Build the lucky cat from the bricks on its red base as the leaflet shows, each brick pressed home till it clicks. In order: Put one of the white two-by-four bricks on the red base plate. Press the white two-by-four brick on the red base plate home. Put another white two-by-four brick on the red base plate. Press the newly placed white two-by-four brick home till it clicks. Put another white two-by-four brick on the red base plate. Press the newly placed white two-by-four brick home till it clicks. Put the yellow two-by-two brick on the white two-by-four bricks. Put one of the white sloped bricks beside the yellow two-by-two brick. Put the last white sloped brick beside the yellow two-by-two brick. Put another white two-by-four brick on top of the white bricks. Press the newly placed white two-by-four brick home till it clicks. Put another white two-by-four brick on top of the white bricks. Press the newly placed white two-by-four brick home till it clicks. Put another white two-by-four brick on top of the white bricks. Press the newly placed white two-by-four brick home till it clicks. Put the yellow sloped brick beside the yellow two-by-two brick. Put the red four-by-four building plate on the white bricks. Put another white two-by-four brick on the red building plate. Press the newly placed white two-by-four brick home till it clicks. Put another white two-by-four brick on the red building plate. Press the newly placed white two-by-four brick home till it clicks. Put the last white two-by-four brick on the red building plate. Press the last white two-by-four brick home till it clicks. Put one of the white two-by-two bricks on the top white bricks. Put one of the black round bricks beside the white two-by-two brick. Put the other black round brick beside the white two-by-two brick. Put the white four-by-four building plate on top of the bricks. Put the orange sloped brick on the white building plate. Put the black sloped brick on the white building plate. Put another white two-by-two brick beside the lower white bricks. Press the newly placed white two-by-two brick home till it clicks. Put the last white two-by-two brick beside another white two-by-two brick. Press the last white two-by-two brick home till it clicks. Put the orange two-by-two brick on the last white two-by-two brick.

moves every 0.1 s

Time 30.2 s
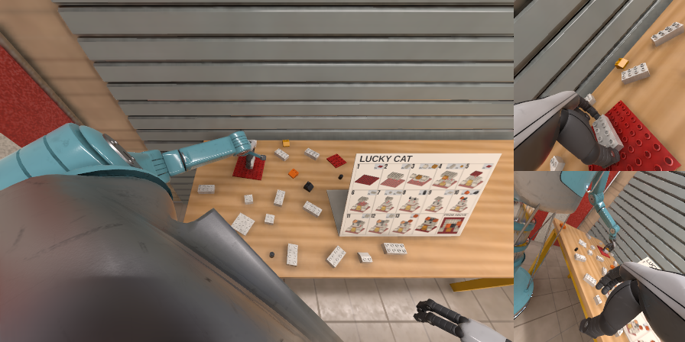C553 R587628241490598514444483581060t515510625i521584626m504585625e581588152 L488658388500600500483500402040t515491625i515418626m506455563e427591321 E545552

hold
Lt500492500i500507500
Lt500497500i500502500
Lt500501500i500499500
Lt500502500i500499500
Lt500502500i500499500
Lt500503500i500498500
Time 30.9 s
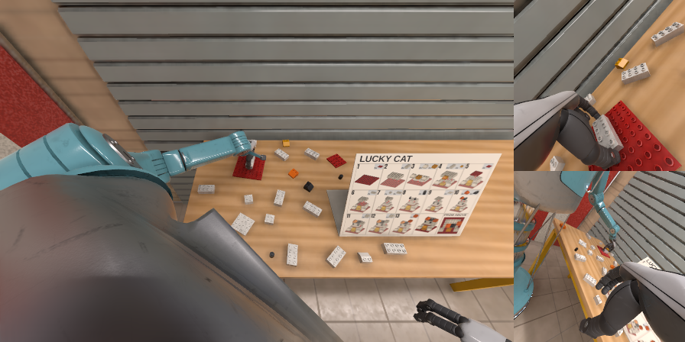C553 R587628241490598514444483581060t515510625i521584626m504585625e581588152 L488658388500600500483500402043t515493625i515416626m506455563e427591321 E545552

Lt500503500i500497500
Lt500502500
Li500497500m500501505
Lm500502507
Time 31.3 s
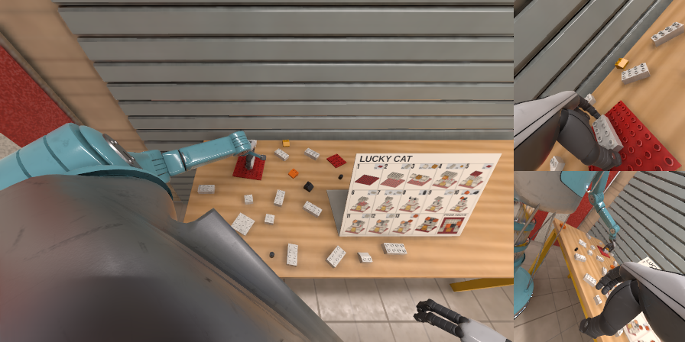C553 R587628241490598514444483581060t515510625i521584626m504585625e581588152 L488658388500600500483500402047t515496625i515412626m506456565e427591321 E545552

Lm500501509
hold
L500498500m500499504
L500489500
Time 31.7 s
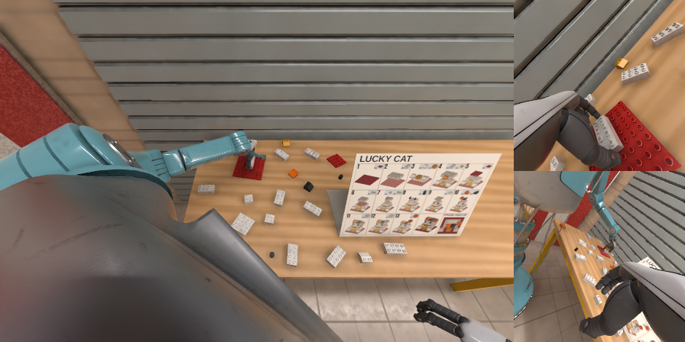C553 R587628241490598514444483581060t515510625i521584626m504585625e581588152 L488657387500600500483500402047t515496625i515411626m506456573e427591321 E545552

L500481503
L502483514m500500501
L504490524
L504500524
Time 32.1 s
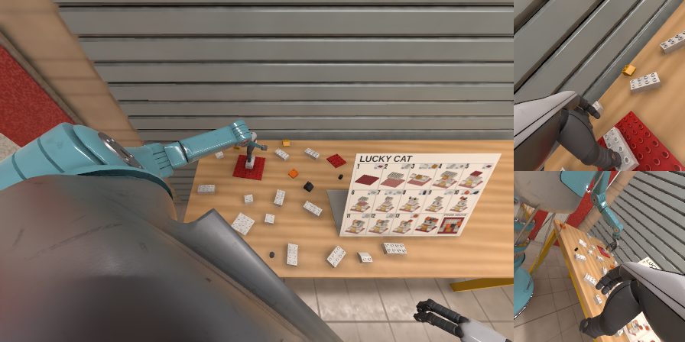C553 R587628241490598514444483581060t515510625i521584626m504585625e581588152 L490651394500600500483500402047t515496625i515411626m506456574e428589324 E545552

L503507518
L501509509
L500509503
L500508500
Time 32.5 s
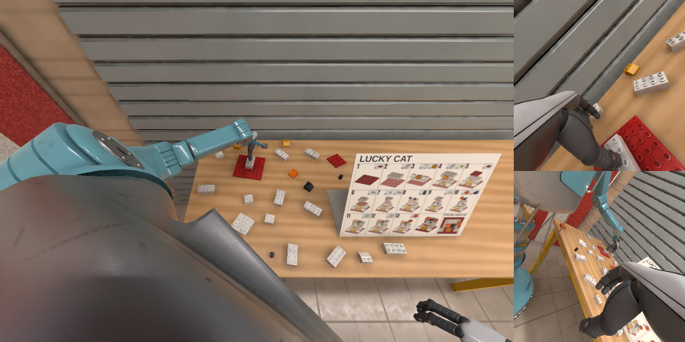C553 R587628241490598514444483581060t515510625i521584626m504585625e581588152 L490654398500600500483500402048t515497625i515411626m506456574e433590326 E545552

L499510499
L499513499t500498500
L498515499
L497517498t500495500
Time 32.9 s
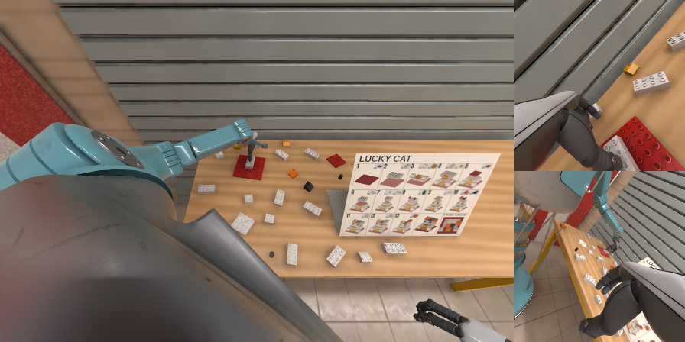C553 R587628242490598514444483581060t515510625i521584626m504585625e581588152 L490655399501600499482499402051t514500624i515411626m506456574e434590326 E545552

L497519497
L498522496501500501500t501493501
L498523496t501493501
L495523496t502492501
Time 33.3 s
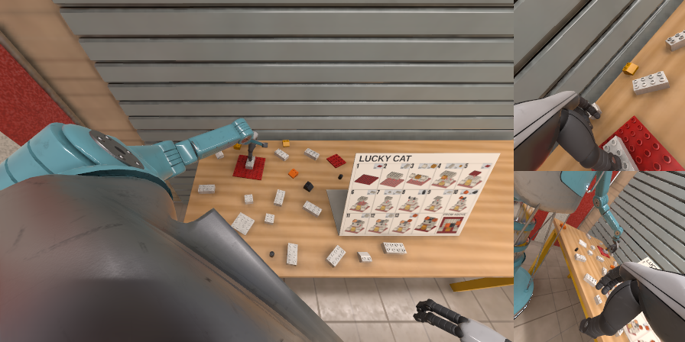C553 R587628242490598515444482581060t515510625i521584626m504585625e581588153 L491656400501600497482497402051t514500624i515411626m506456574e435590327 E545552

L492523496t502491501
Lt502490501
L495521496t501490501
L497516496t500489501
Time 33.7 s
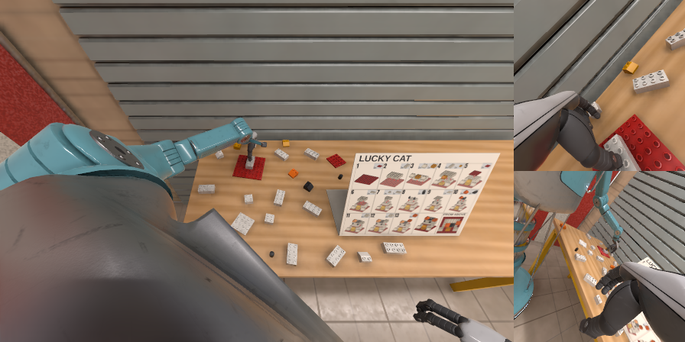C553 R587628242490598515444482581060t515510625i521584626m504585625e581588153 L490656399501600496482496402049t516498624i515411626m506456574e435589327 E545552

L499510496
L500503497t500490501
L500496498t500491501
L500490500e492496500
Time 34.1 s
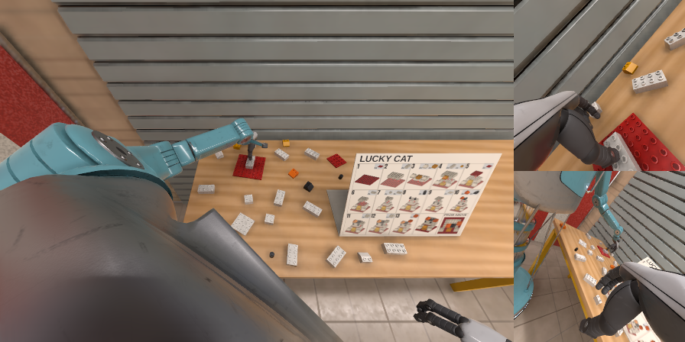C553 R587628241490598514444483581060t515510625i521584626m504585625e581588152 L490654397500600498482498402041t516490625i515411626m506456574e433590326 E545552

L500487500t500499500
L500491500t500506500
hold
Lt500506500
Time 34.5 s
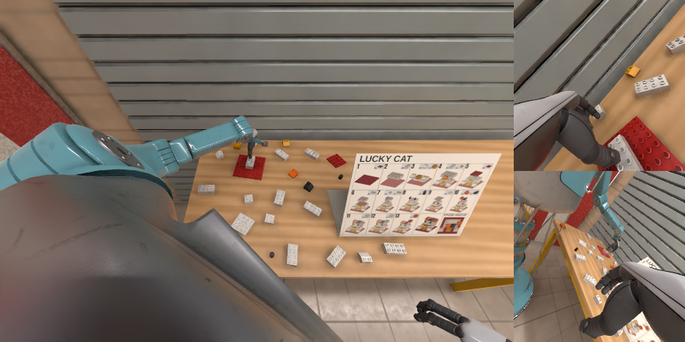C553 R587628241490598514444483581060t515510625i521584626m504585625e581588152 L490651398500600500482500402045t516494625i515411626m506456574e431588326 E545552

hold
L500499499t500505500i500496500
L503495494t500505500i500495500
L507491488
L513490476500502500500
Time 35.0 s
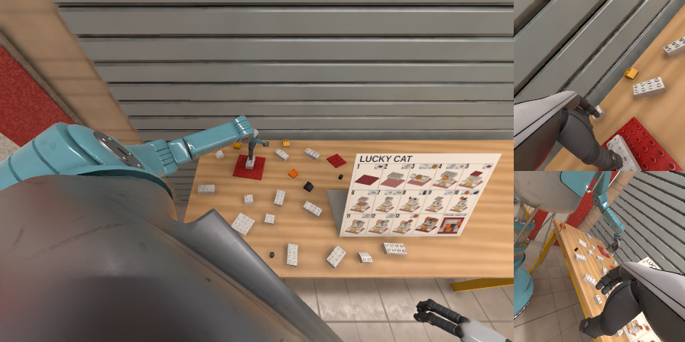C553 R587628241490598514444483581060t515510625i521584626m504585625e581588152 L492649395500600500482500402052t515499625i515407626m506456574e430588326 E545552

L518492464500503500500
L523494454500503500500
L526496449500503500500
L527498448499504500500
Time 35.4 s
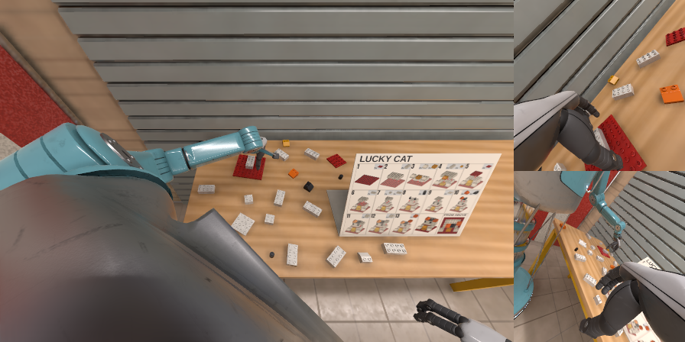C553 R587628241490598514444483581060t515510625i521584626m504585625e581588152 L501646377500600501478501402053t515500625i515407626m506456574e429592321 E545552

L527499448499504500500e507512489
L527501448499504500500
L526503449500504500500
L523505454500503501500
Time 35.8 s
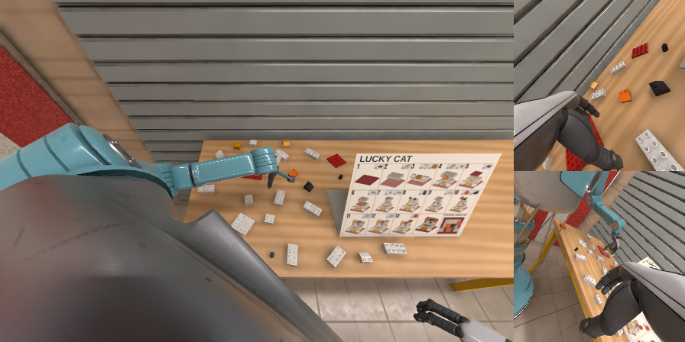C553 R587628241490598514444483581060t515510625i521584626m504585625e581588152 L512646355500600500472500404053t515500625i515407626m506456574e432598315 E545552

L520506461499502501500
L514508474499502500500
L508509485
L503507493
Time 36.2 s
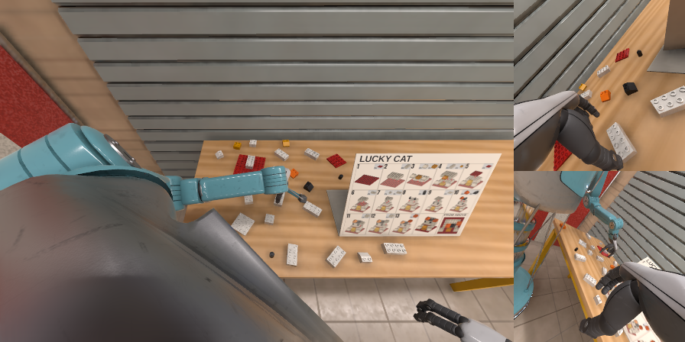C553 R587628241490598514444483581060t515510625i521584626m504585625e581588152 L518649342500600500470500405053t515500625i515407626m506456574e437603310 E545552

hold
hold
hold
hold
L500506501
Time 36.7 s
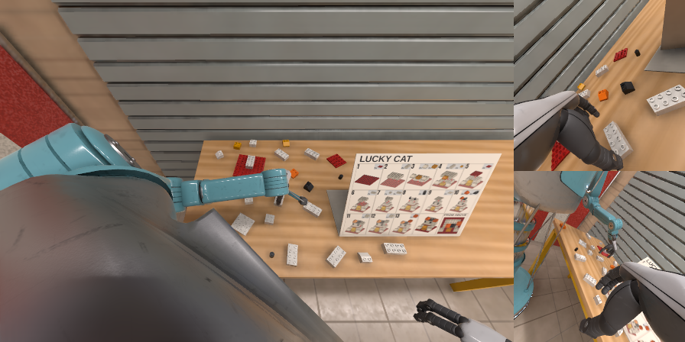C553 R587628241490598514444483581060t515510625i521584626m504585625e581588152 L518650342500600500470500405053t515500625i515407626m506456574e437603309 E545552

L499513500
L499518500e500502498
L500520500501500500500e501502498
L500518500
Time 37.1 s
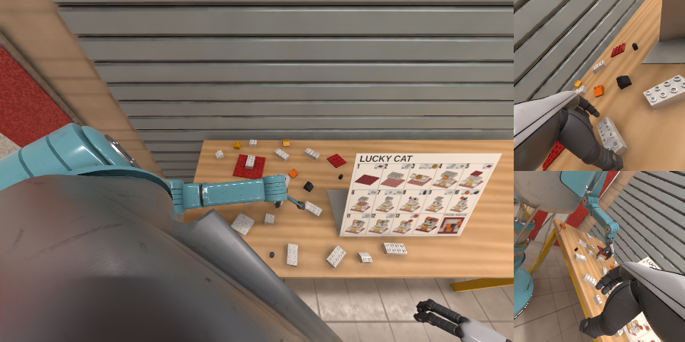C553 R587628241490598514444483581060t515510625i521584626m504585625e581588152 L518658342500600500470500405053t515500625i515407626m506456574e437604308 E545552

L500513499
L500507499
hold
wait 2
Lt500497500i500504500
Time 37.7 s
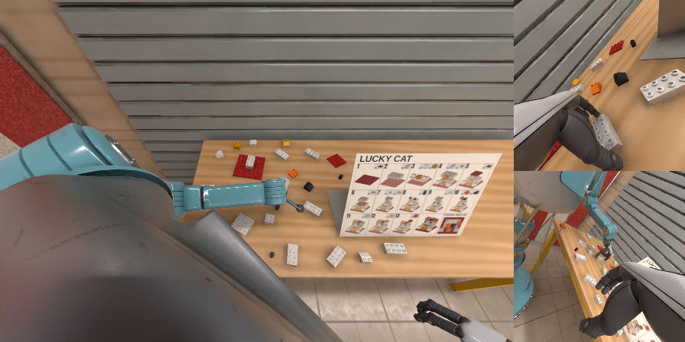C553 R587628241490598514444483581060t515510625i521584626m504585625e581587152 L518660342500600500470500405053t515500625i515407626m506456574e438604307 E545552

Lt500491500i500510500
Li500510500
Lt500491500i500510500
Lt500492500i500510500
Lt500501500i500501500
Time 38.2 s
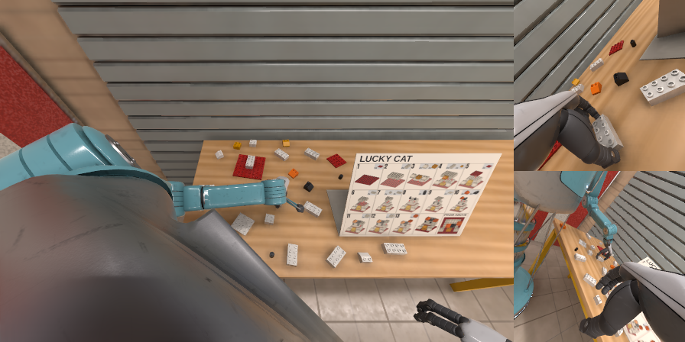C553 R587628241490598514444483581060t515510625i521584626m504585625e581587152 L518660342500600500470500405040t515492625i515417626m506456574e438604307 E545552

Lt500497500i501504500m500500498
Lt500493499i501507499m500500497
L500495500
L500486500t500491499i500508499m500500497
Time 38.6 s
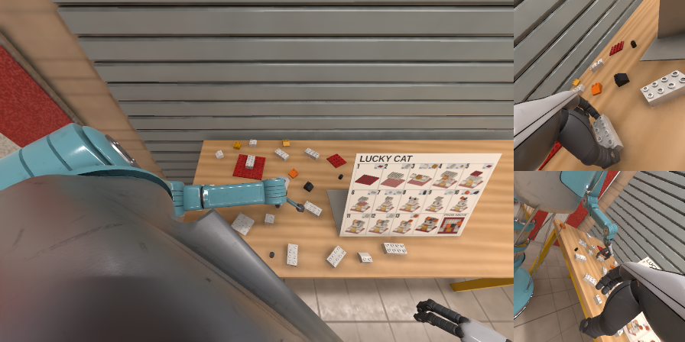C553 R587628241490598514444483581060t515510625i521584626m504585625e581587152 L518659342500600500470500405040t515492624i515418625m506456571e437604307 E545552

L496478506t500489499i500510499m500500497
L488475515500499500500m500500497
L477479528499498500500m500500497
L467485540499497500500e474479519
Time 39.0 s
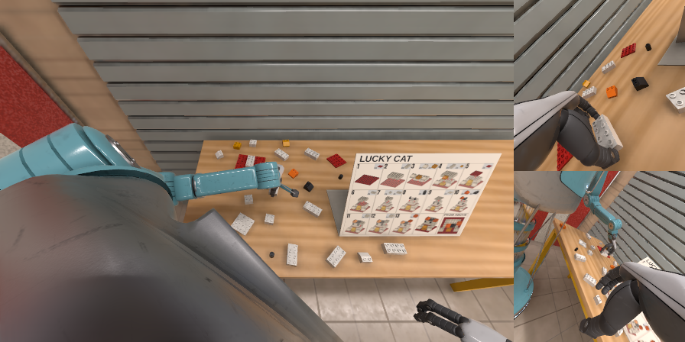C553 R587628241490598514444483581060t515510625i521584626m504585625e581588152 L511650350500600500472500404039t515491624i515418625m506456568e433601312 E545552

L461490547500496500500t501490500m500500497e472476519
L459493549500496500500e473476516
L459496549500496500500m500500497e477477514
L460498549500496500500e481477513
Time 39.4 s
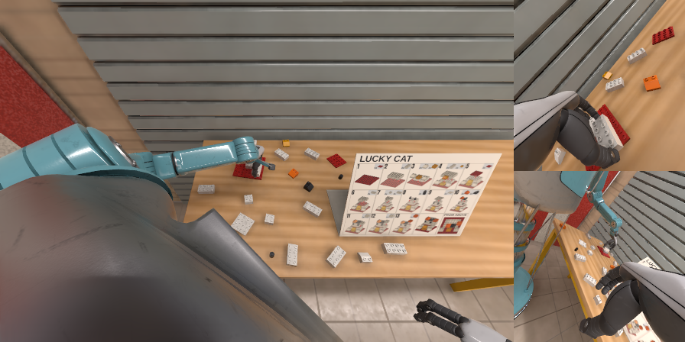C553 R587628241490598514444483581060t515510625i521584626m504585625e581588152 L494647371500600500478500403040t515492624i515418625m506456565e421590319 E545552

L462501547500496500500
L464504543501496500500t500490500m500499498
L472507532
L484511519500499500500
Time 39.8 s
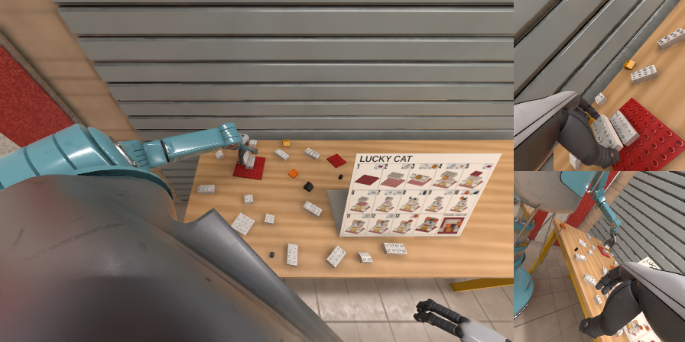C553 R587628241490598514444483581060t515510625i521584626m504585625e581588152 L481649387500600500482500402040t515492624i515418625m506455563e417584322 E545552

L493510509
hold
L500501500
hold
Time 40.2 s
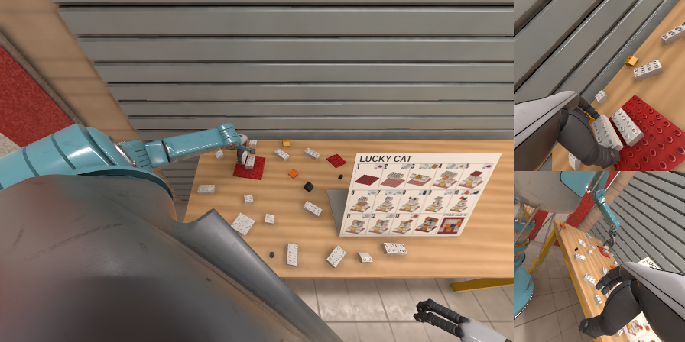C553 R587628241490598514444483581060t515510625i521584626m504585625e581588152 L480651389500600500482500402040t515492624i515418625m506455562e418584323 E545552

hold
L501504502500499500500
L502507503
L502508502
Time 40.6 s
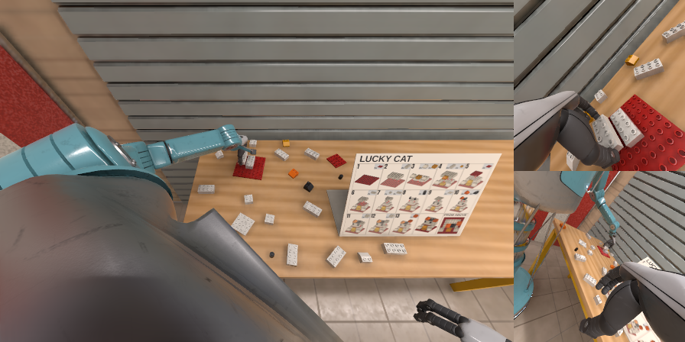C553 R587628241490598514444483581060t515510625i521584626m504585625e581588152 L480653389500600500483500401040t515492624i515418625m506455562e419586322 E545552

L501508500
L500509500
L501509500
L502508500
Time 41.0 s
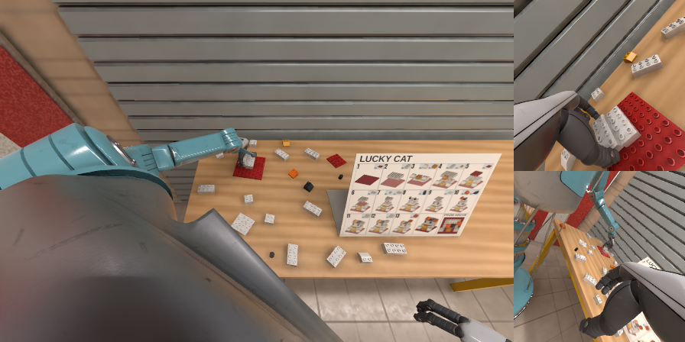C553 R587628241490598514444483581060t515510625i521584626m504585625e581588152 L481657389500600500483500401040t515492624i515418625m506455562e421587322 E545552

L501506499
L501503499
hold
hold
L501501502
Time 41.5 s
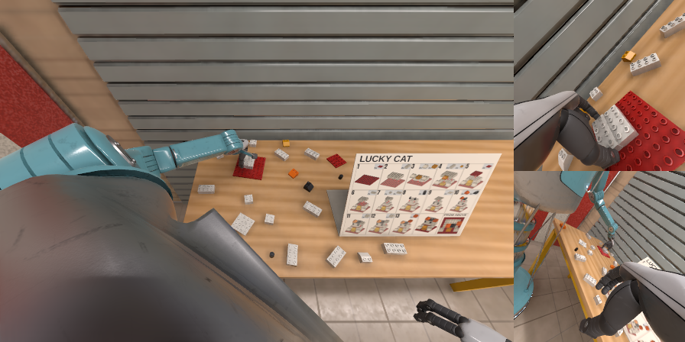C553 R587628241490598514444483581060t515510625i521584626m504585625e581588152 L481658389500600500483500401040t515492624i515418625m506455562e422588321 E545552

L501501501
L500500499
hold
hold
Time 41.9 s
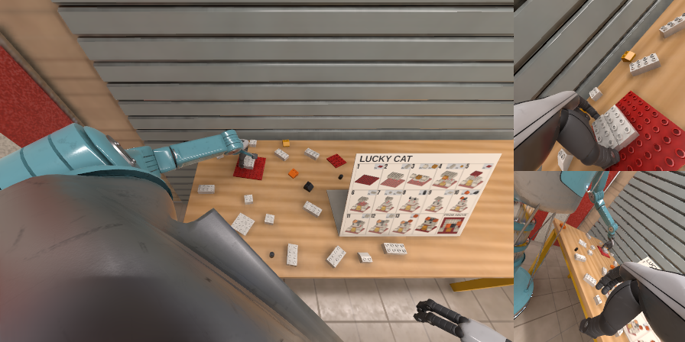C553 R587628241490598514444483581060t515510625i521584626m504585625e581588152 L481658389500600500483500401040t515492624i515418625m506455562e422588321 E545552

hold
Lt500495500i501505500
Lt500499500i500500501
Lt500501500i500499500
Lt500502500i500499500
Lt500502500i500498499
Lt500503500i500497500
Lt500504500i500496500
Lt500502500i500495500m500501504
